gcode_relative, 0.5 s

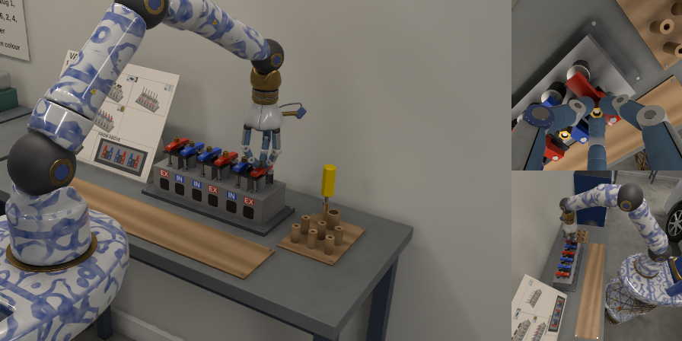R 567 -141 145, 0 0 -100, -95 -31 0, 7, tips 0 -11 146, 10 5 147, -10 6 147. Base. Camera -567 -798 737, 78 46 -43, 52 -85 4

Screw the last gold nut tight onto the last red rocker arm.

G91 G1 X0.0 Y0.0 Z0.0 A-0.2 B0.2 C-28.7 S0.0
